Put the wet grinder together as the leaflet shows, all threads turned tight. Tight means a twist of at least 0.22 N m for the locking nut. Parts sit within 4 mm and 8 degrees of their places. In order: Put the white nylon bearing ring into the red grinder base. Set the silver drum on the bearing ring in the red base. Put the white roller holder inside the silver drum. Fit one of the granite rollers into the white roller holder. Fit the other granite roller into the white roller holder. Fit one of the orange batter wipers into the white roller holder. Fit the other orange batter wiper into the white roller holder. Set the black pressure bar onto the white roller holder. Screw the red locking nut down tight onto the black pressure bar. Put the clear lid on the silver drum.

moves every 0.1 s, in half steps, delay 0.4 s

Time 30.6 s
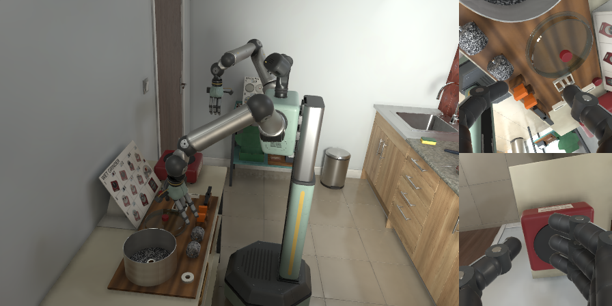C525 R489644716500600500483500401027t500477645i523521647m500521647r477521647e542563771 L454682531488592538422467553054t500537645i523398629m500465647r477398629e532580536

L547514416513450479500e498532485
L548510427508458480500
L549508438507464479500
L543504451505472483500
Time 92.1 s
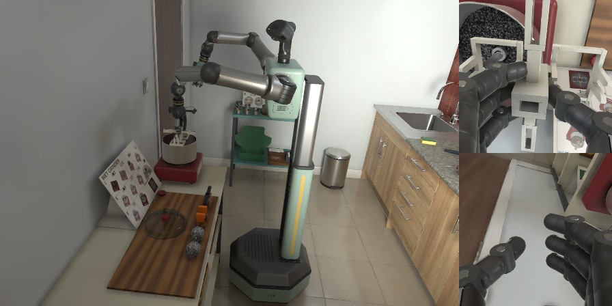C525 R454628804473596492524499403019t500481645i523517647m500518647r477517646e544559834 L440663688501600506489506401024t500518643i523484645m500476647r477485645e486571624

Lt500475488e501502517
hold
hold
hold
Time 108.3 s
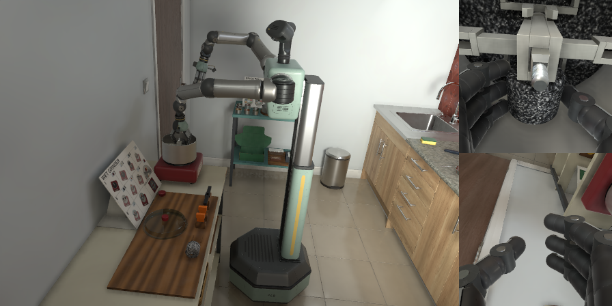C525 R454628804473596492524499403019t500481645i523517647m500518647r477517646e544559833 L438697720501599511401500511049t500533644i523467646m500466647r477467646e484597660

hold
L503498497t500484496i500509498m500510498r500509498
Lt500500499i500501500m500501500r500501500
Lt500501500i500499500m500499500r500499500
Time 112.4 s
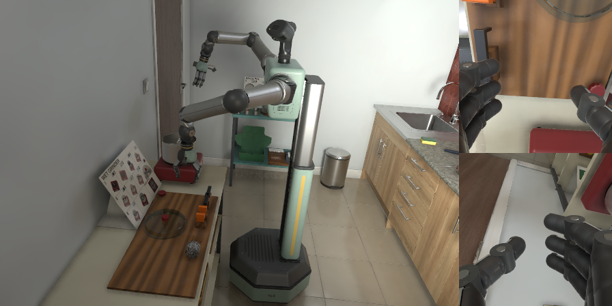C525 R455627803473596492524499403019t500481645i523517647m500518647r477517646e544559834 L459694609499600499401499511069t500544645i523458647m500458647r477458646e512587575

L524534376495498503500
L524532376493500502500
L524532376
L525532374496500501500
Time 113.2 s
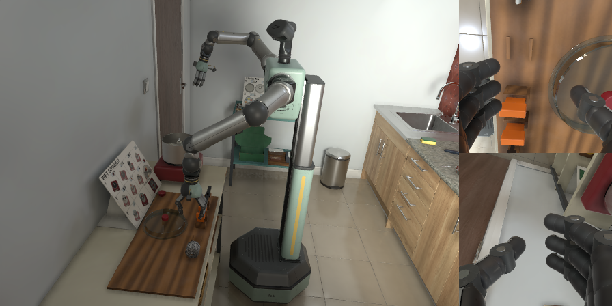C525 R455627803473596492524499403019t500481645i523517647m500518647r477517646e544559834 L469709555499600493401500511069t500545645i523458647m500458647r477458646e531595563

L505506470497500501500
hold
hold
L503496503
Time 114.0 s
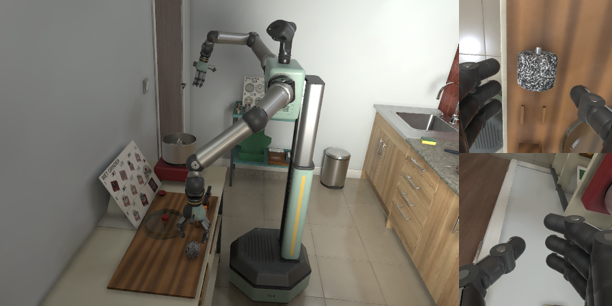C525 R455627803473596492524499403019t500481645i523517647m500518647r477517646e544559833 L473716529498599490401499511069t500545645i523458647m500458647r477458646e531601563

L498554499t500498500i500502500m500502500r500502500
L501544498t500497500m500501500
L503530499t500491500i500504500m500504500r500505500
L503514499t500499500i500501500m500501500r500501500
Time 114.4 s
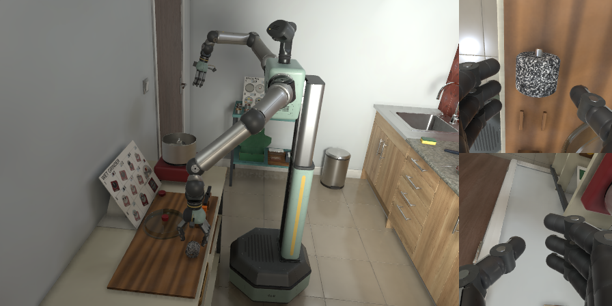C525 R455627803473596492524499403019t500481645i523517647m500518647r477517646e544559833 L473722530498600490401499511069t500545645i523458647m500458647r477458646e529604564

hold
L502496501
Lt500498500i500502500m500502500r500502500
Lt500494500i500505500m500505500r500506500
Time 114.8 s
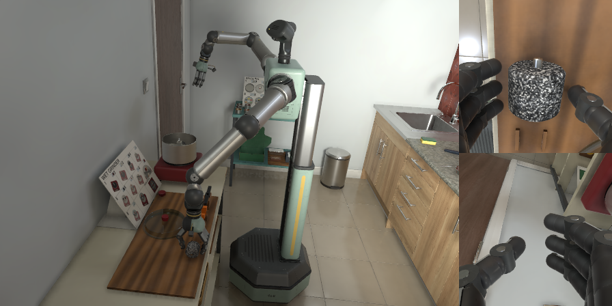C525 R454627803473596492524499403019t500481645i523517647m500518647r477517646e544559833 L473731529499600490401500511063t500540645i523460647m500460647r477460646e524611568

Lt500490500i500509500m500509500r500509500
L502498501498500499500t500490500i500511500m500511500r500510500
Lt500492499i500504500m500504500r500504500
Lt500482495i500508498m500508498r500508498
Lt500470490i500513497m500514497r500513497
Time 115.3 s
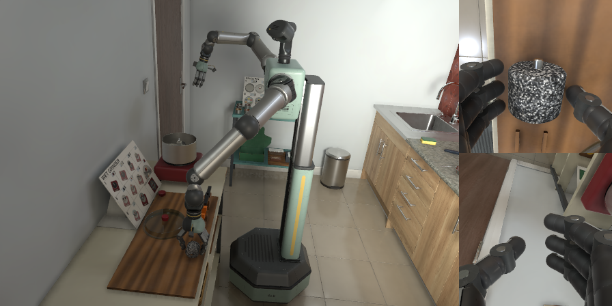C525 R455627803473596492524499403019t500481645i523517647m500518647r477517646e544559833 L473731529498600490401499510059t500539645i523462647m500462647r477463646e524611569

Lt500468488i500515496m500516496r500515496
Lt500467488i500518496m500519495r500518496
hold
hold
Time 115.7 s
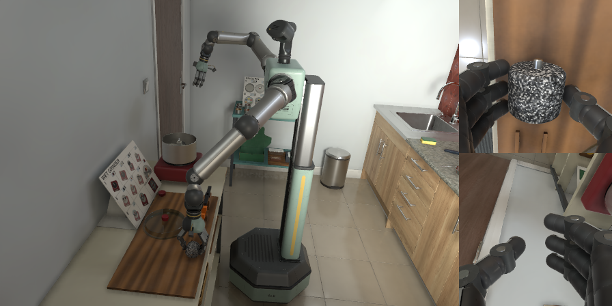C525 R455627803473596492524499403019t500481645i523517647m500518647r477517646e544559833 L473731529499599489401500510051t500535645i523467647m500466647r477467646e524612569

L504496501
L504492501
L503466503
L499438510
L494426538
L489422570
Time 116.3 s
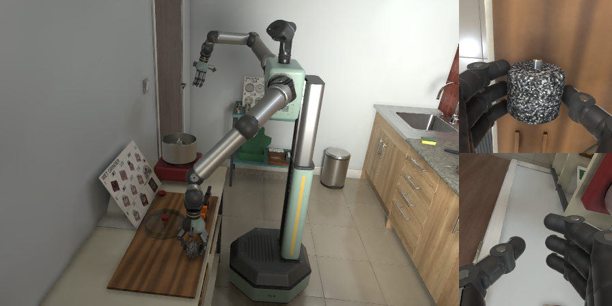C525 R455627803473596492524499403019t500481645i523517647m500518647r477517646e544559833 L473731529499599489401500511049t500533644i523467646m500467647r477468646e524612569

L482434597
L477448612
L472456623
L475458620
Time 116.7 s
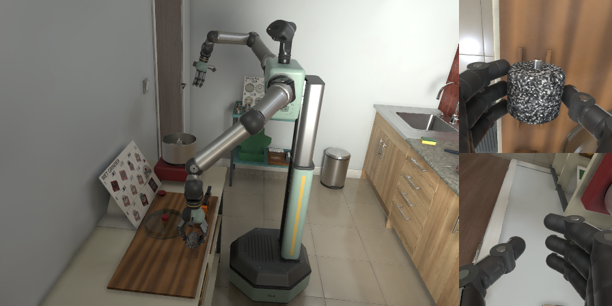C525 R455627803473596492524499403019t500481645i523517647m500518647r477517646e544559833 L472720534498599489401500510049t500533644i523467646m500467647r477468646e529604565

L476456623e468486515
L477454621e460484521
L476454623e449488528
L477456621e446488533
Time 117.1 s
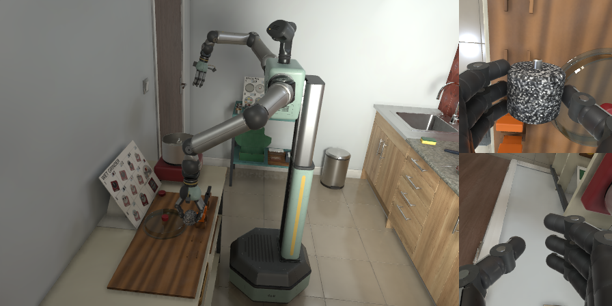C525 R454627803473596492524499403019t500481645i523517647m500518647r477517646e544559833 L466709558498599489401500511049t500533644i523467646m500467647r477468646e531598563

L474456622e439490540
L476458618e438488545
Re494500498 L475456620502498501500e435480555
Re492500498 L477456619e432468563
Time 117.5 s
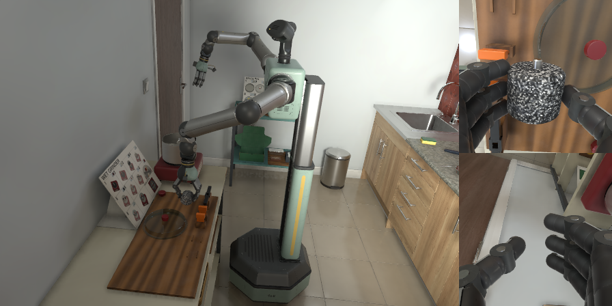C525 R455627803473596492524499403019t500481645i523517647m500518647r477517646e544559833 L461700584498599489401500511049t500533644i523467646m500467647r477468646e524595566

L477456619e431458573
L477456621e431444585
L476454618e435450593
L475454620e442456597
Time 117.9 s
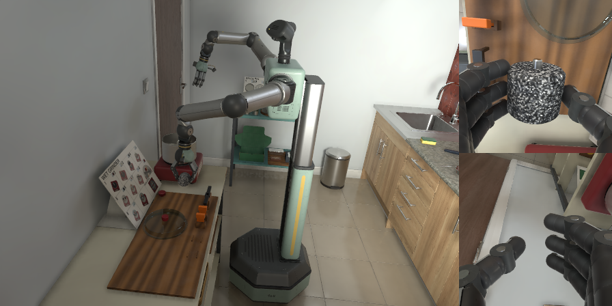C525 R454627803473596492524499403019t500481645i523517647m500518647r477517646e544559834 L455691610498599490400499510049t500533644i523467646m500467647r477468646e512592575

L476456618500500500500e449462601
L476456616e457468604
L476456616e465462611
L475458620e470470616
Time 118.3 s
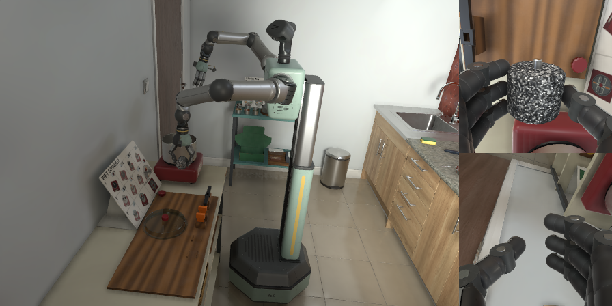C525 R454627804473596492524499403019t500481645i523517647m500518647r477517646e544559834 L449682635498599489400500510049t500533644i523467646m500467647r477468646e498581592

L476464616e477486614
L477470621e483492622
L477482612e490498625
L479498600e498508615
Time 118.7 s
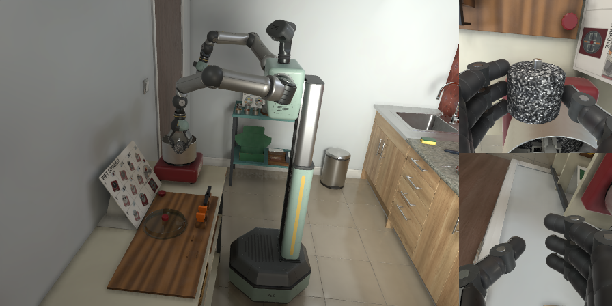C525 R454628804473596492524499403019t500481645i523517647m500518647r477517646e544559834 L443674661499599489400500510049t500533644i523467646m500467647r477468646e488573614

L486524571
L494546538
L501556511
L503548499
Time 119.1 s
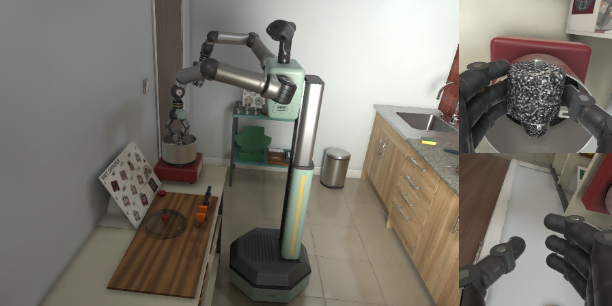C525 R454628804473596492524499403019t500481645i523517647m500518647r477517646e544559834 L438669687499599489400500510049t500533644i523467646m500467647r477468646e485570639

L502526494
hold
hold
L504496499
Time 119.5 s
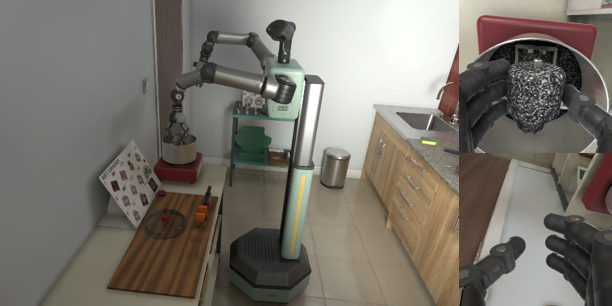C525 R454628804473596492524499403019t500481645i523517647m500518647r477517646e544559834 L436680695499599489400500510049t500533644i523467646m500467647r477468646e484577652

Lt500469490
hold
L503508497
L504530499
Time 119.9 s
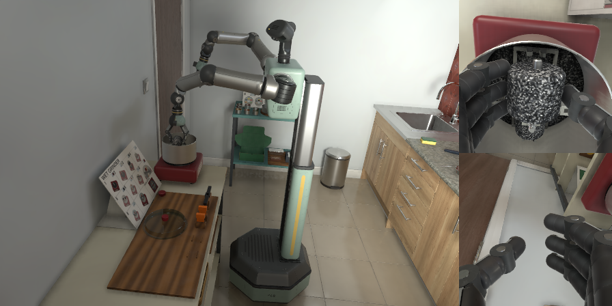C525 R455628804473596492524499403019t500481645i523517647m500518647r477517646e544559834 L436682695499599489400500510049t500533644i523467646m500467647r477468646e483579652

L504548501499502502500
L502556501
L503552499
L503540499
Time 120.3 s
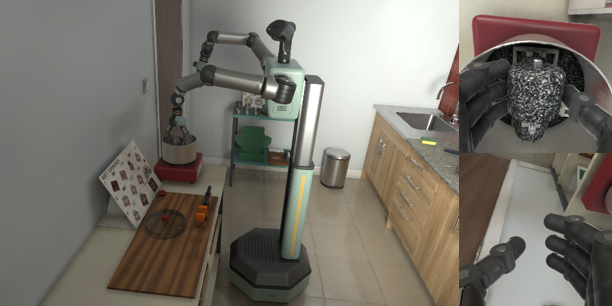C525 R455628804473596492524499403019t500481645i523517647m500518647r477517646e544559834 L436684695499599490400500510049t500533644i523467646m500467647r477468646e483580652

L503528497
L505526497
L505520497
hold
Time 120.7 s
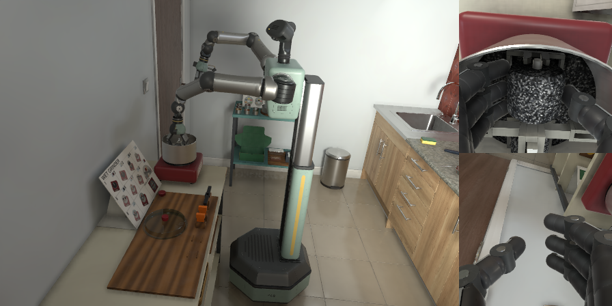C525 R454628804473596492524499403019t500481645i523517647m500518647r477517646e544559834 L436696696498599489401499511049t500533644i523467646m500467647r477468646e483588655

hold
hold
L503498497t500484496i500509498m500510498r500509498
Lt500499500i500501500m500501500r500501500
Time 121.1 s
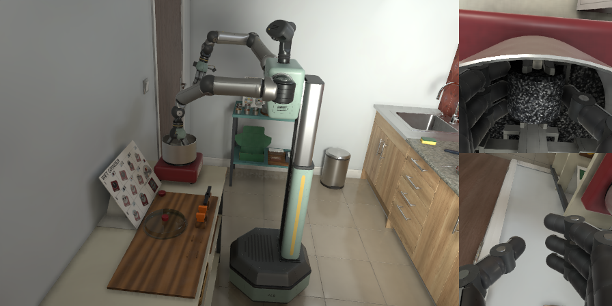C525 R455628804473596492524499403019t500481645i523517647m500518647r477517646e544559834 L436701696498599489401499511049t500533644i523467646m500467647r477468646e483593656

Lt500501500i500499500m500499500r500499500
hold
Lt500500499i500499500m500499500r500499500
Li500499500m500499500r500499500
Lt500503500i500495500m500495500r500495500
Lt500504500m500496500r500495500
Li500497500r500496500
Lt500502500m500499500
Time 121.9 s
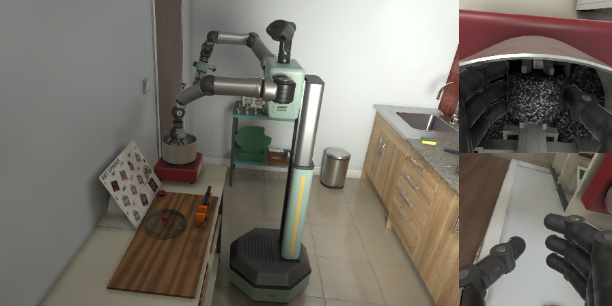C525 R455628804473596492524499403019t500481645i523517647m500518647r477517646e544559834 L436701696498599489401499511054t500536645i523466647m500465647r477466646e483593656

hold
hold
L503468499
L503434499
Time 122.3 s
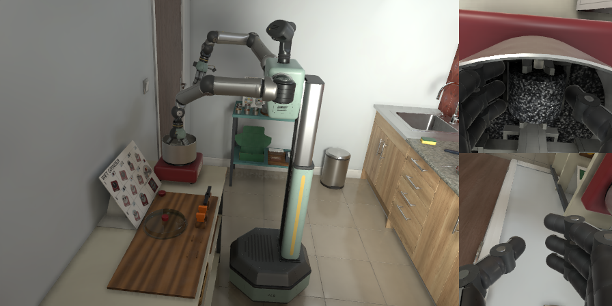C525 R455628804473596492524499403019t500481645i523517647m500518647r477517646e544559834 L436701696498599489401499511061t500540644i523462647m500461647r477462646e483593656

L501400496t500501501
L504390495
L503404497
L504436499
L503466499
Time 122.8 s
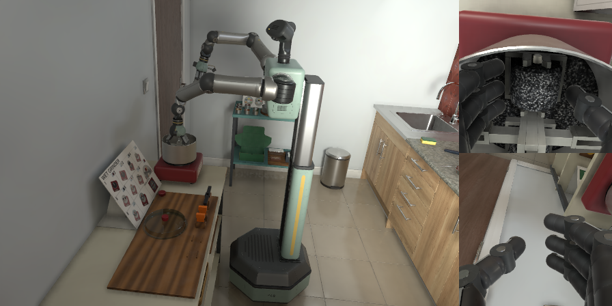C525 R454628804473596492524499403019t500481645i523517647m500518647r477517646e544559834 L436695696498599489401499511061t500540644i523462647m500461647r477462646e483588655

hold
L501498496
L503498497
B500501499
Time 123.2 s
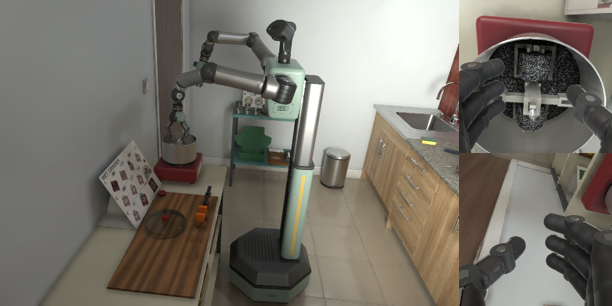C525 R455627804473596492524499403019t500481645i523517647m500518647r477517646e544559834 L436675696498599489401499511062t500541645i523462647m500461647r477461646e484576651

B501510490
B502524474
B503536461
B504538459
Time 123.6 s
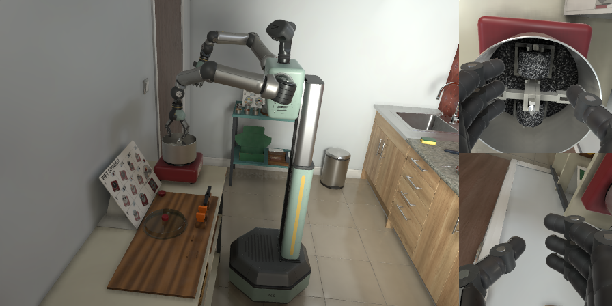C525 R454628804473596492524499403019t500481645i523517647m500518647r477517646e544559834 L436674696498599489401499511062t500541645i523462647m500461647r477461646e484575651

B503532467
B501516484
hold
L505498516498500499500
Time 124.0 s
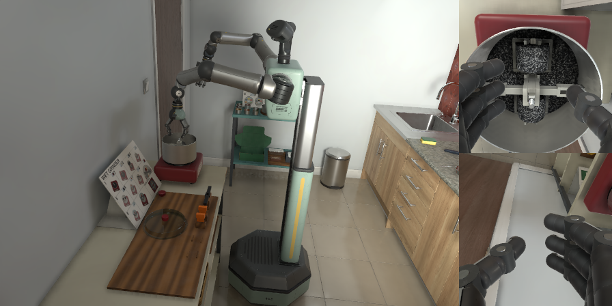C525 R461628805472596494518499402019t500481645i523517647m500518647r477517646e552559828 L435674698497599489402499517062t500541645i523462647m500461647r477461646e480575649

hold
hold
hold
hold
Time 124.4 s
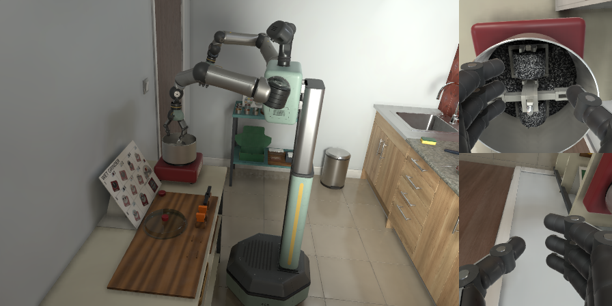C525 R466627800472596497512500401019t500481645i523517647m500518647r477517646e558559821 L434674696497599490403499523062t500541645i523462647m500461647r477461646e476575648

hold
hold
hold
L513500473503510499500t500499500i500501500m500501500r500501500
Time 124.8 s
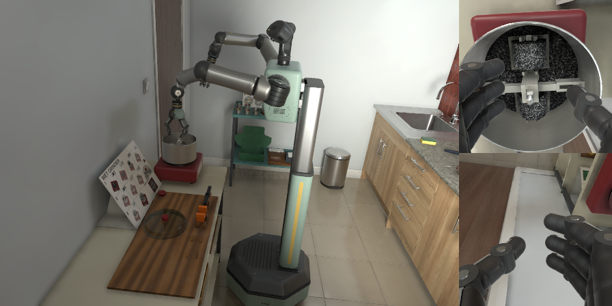C525 R467628804472596495512499401019t500481645i523517647m500518647r477517646e559559822 L434674699497599489403500523062t500541645i523462647m500461647r477461646e476575649

L524502436505522497500t500495500i500505500m500505500r500505500
R502494488 L533506401509532497500t500492500i500508500m500508500r500508500
L541512383510538495500t500489500i500511500m500511500r500511500
L545518376511542493500t500488500i500512500m500512500r500512500
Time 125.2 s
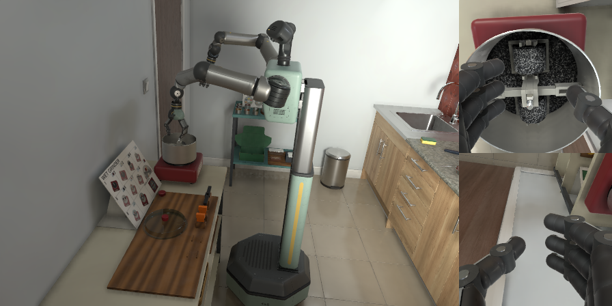C525 R466628803472596496512499401019t500481645i523517647m500518647r477517646e558559821 L434674698497599489403500523062t500541645i523462647m500461647r477461646e476575649

L546522380511544493500t500497500i500501500m500501500r500501500
L546528387509544492500t500490498i500505499m500505499r500504499
L544532392507542492500t500498500i500501500m500502500r500501500e527518395
L543538390507542490500t500495500i500505500m500505500r500505500e532528399
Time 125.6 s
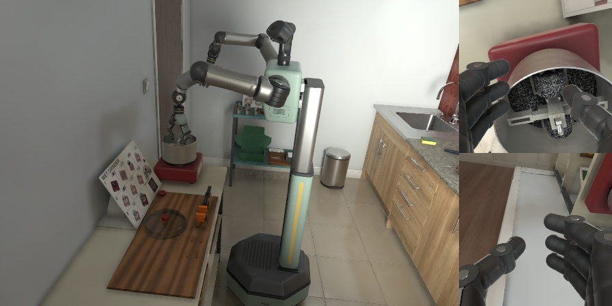C525 R466627803472596496512499401019t500481645i523517647m500518647r477517646e558559821 L440676681498600495410500544050t500535645i523468647m500468647r477468646e474572625

L541542389507544490500m500504500e535544402
L542544385506544489500t500494499r500502500e540548406
L542544387506542489500t500483494i500508498m500509498r500508498e542546421
L542546387504544489500t500499500i500501500m500501500r500500501e544550426
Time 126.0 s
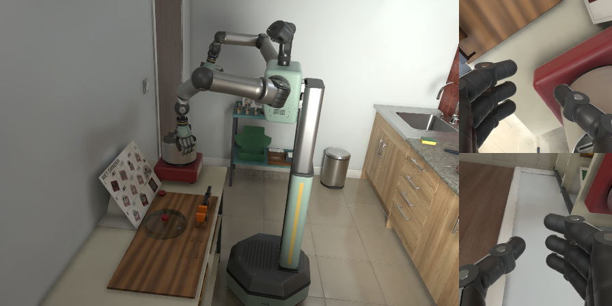C525 R466627803472596496512499401019t500481645i523517647m500518647r477517646e558559821 L450682656502600502429500570035t500526645i523474646m500474646r477474646e479573597

L540542393503544490500r500501500e541540442
L543544390504544489500r500498501
L542542392502544488500e532524464
L540542391499544489500e529528467
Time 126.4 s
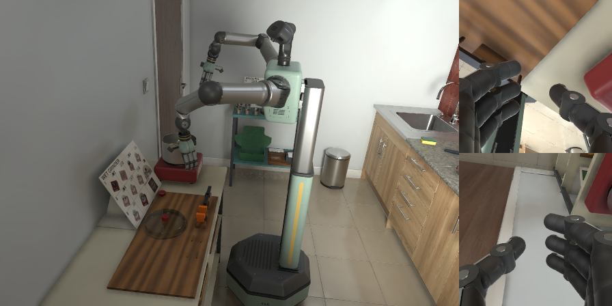C525 R466627803472596496512499401019t500481645i523517647m500518647r477517646e558559821 L459692632511599505455501589025t500521644i523478646m500478646r477477646e489582577

L537540401501540490500e524522476
L531532420500532492500e513510485
L521520448499524496500
L510508474
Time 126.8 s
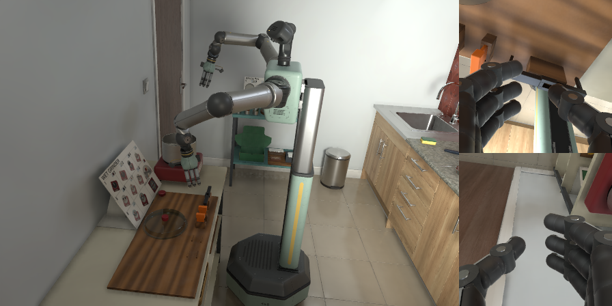C525 R466627803472596496512499401019t500481645i523517647m500518647r477517646e558559821 L468701609521598502486501599026t500522645i523479646m500479647r477478646e498589565

L506502494498504499500
L502498501
hold
hold
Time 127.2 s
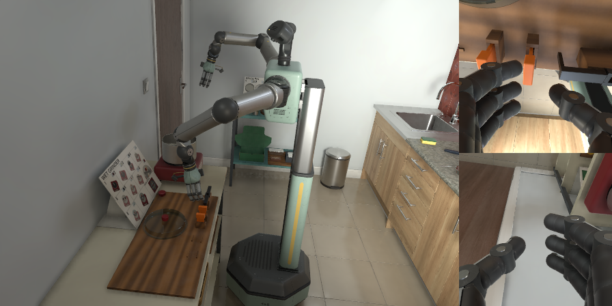C525 R466627802472596496512499401019t500481645i523517647m500518647r477517646e558559821 L474709591526597496510501599027t500523645i523478646m500478647r477478646e502592561

hold
L501498503
hold
hold
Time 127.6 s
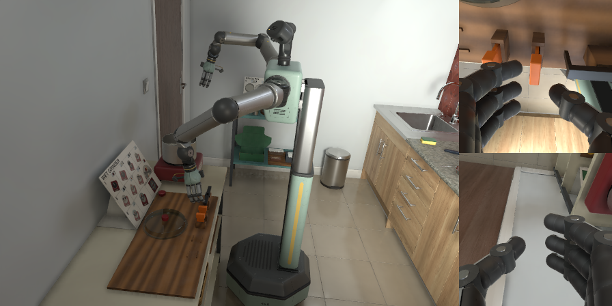C525 R466627803472596496512499401019t500481645i523517647m500518647r477517646e558559821 L474709590526596495512502599027t500523645i523478646m500478647r477478646e502592561

hold
L511528499e497524503
L520556498t500498500i500501500m500502500r500501500e496540505
L523560495501500498500m500501500
L516546497t500492498i500504499m500504499r500504499
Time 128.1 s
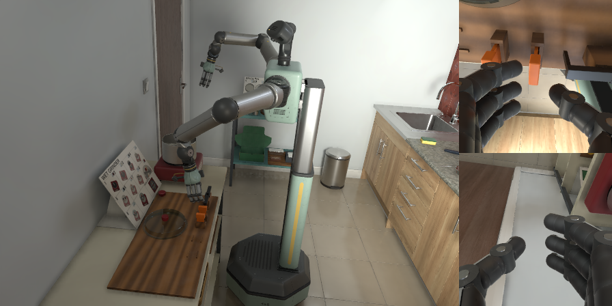C525 R466627803472596496512499401019t500481645i523517647m500518647r477517646e558559821 L474709590526596495512502599027t500523645i523478646m500478647r477478646e502592561

L509524499t500499500i500499500m500501500r500500501
Lt500494498i500503499m500503499r500503499
L502498501t500502501i500500501m500500501r500500501
Lt500500501m500501501r500502500
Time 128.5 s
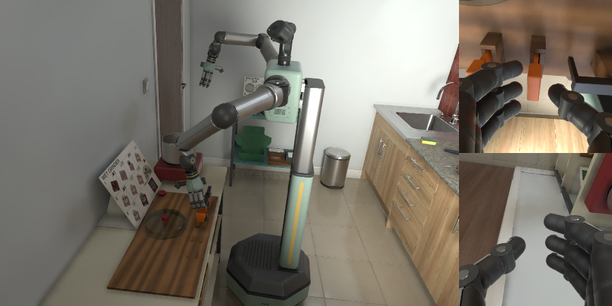C525 R466627803472596496512499401019t500481645i523517647m500518647r477517646e558559821 L477719590527596495512501599025t500522645i523479646m500479647r477479646e502598562

Lt500498501i500503500m500504500r500504500
Lt500496501i500505500m500505500r500505500
Lt500495500i500505500m500506500r500505500
Lt500495500i500505500m500505500r500505500
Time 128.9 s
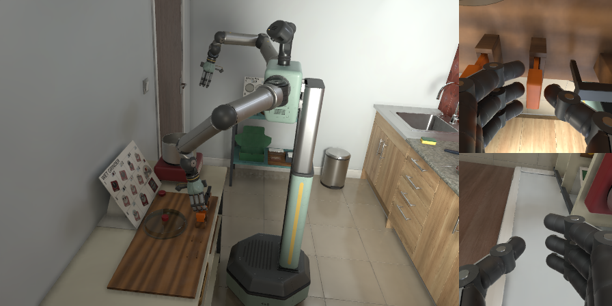C525 R466627803472596496512499401019t500481645i523517647m500518647r477517646e558559821 L478721590527596495512501599019t500518644i523481646m500481646r477481646e501600562

Lt500496500i500505500m500505500r500505500
Lt500499500i500501500m500501500r500501500
Lt500488495i500505498m500507497r500505498
Lt500479489i500509496m500511495r500509496
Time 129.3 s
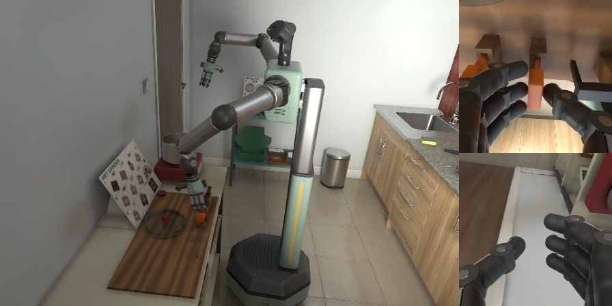C525 R466627803472596496512499401019t500481645i523517647m500518647r477517646e558559821 L478721590527596495512501599012t500516645i523485647m500486647r477485647e501600562

Lt500477487i500510495m500513494r500511495
Lt500479489i500510496
Lm500514495r500511496
Lt500478488m500515494r500512495
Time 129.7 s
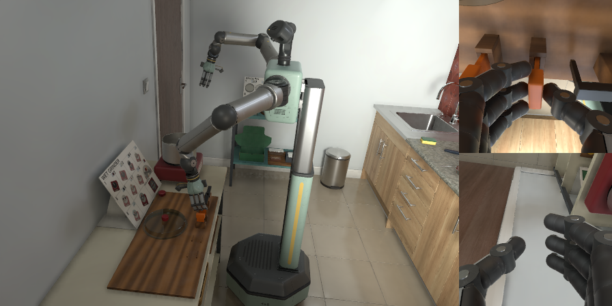C525 R466627803472596496512499401019t500481645i523517647m500518647r477517646e558559821 L478721590527596495512501599010t500514645i523487646m500487647r477487647e501600562

L502492501i500510496
L502468501
L502440501
L501418504t500483492i500506498m500512495r500509497
L500406515t500482492i500506498m500513495
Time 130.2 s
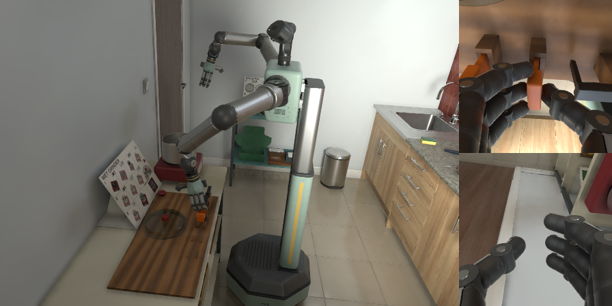C525 R466627803472596496512499401019t500481645i523517647m500518647r477517646e558559821 L478721590527596495512501599008t500513644i523489645m500487647r477488646e501600562

L493412542t500480490i500508497m500514494r500510496
L486424571t500478489i500509497m500516494r500511496
L480436598498502499500r500511495e445470548
L478448610t500479489e432466569
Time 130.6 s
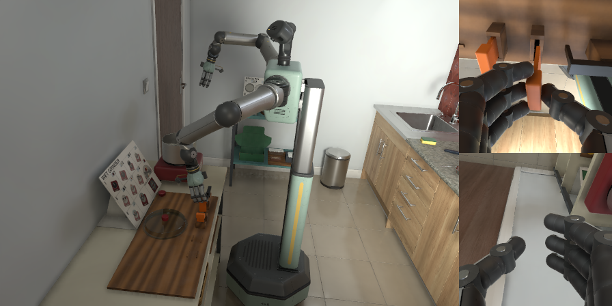C525 R466627802472596496512499401019t500481645i523517647m500518647r477517646e558559821 L478708591526596495512501599008t500512644i523489645m500487647r477488646e505595559

L476450618499502497500t500482491i500508497m500515494r500510496e426460582
L477450619t500487494i500505498m500512495r500507497e429454591
L478450617500502500500e439452594
L479452613m500513495e449460595
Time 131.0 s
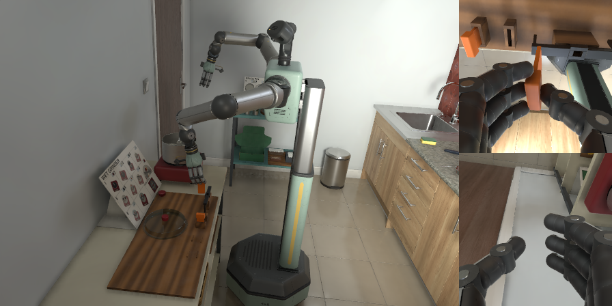C525 R466627802472596496512499401019t500481645i523517647m500518647r477517646e558559821 L474692607526596495513502599008t500512644i523489646m500486647r477488646e501589562

L476448616500502500500m500512495e455454603
L477450612e463458606
L477452612500502500500e470462608
L477452612e479460613
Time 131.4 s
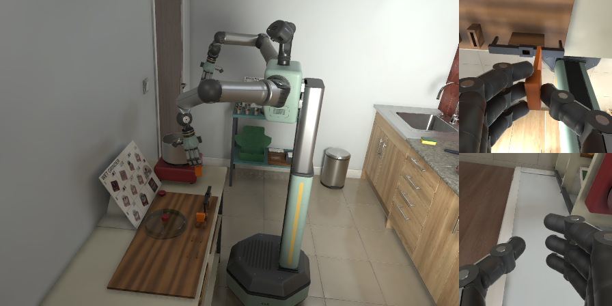C525 R466628803472596496512499401019t500481645i523517647m500518647r477517646e558559821 L469682633527596493514503599009t500512644i523489646m500486647r477488646e487579580

L477450614500502500500
L479452615e493470622
L477458619500502500500e503472631
L475468620
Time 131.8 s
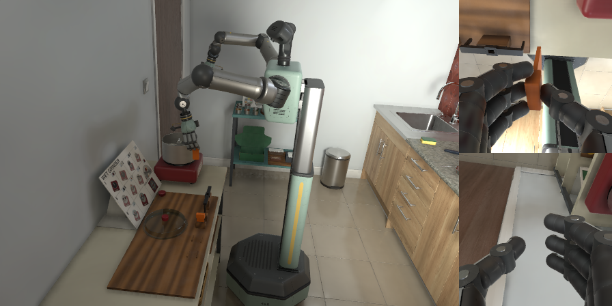C525 R466627803472596496512499401019t500481645i523517647m500518647r477517646e558559821 L463671658527596492516503599009t500512644i523489646m500486647r477488646e478570602

L476484616499502502500m500513494
L477498608t500487495m500513495
L485522581t500486494
L491544554t500484493i500506498m500515494r500509497
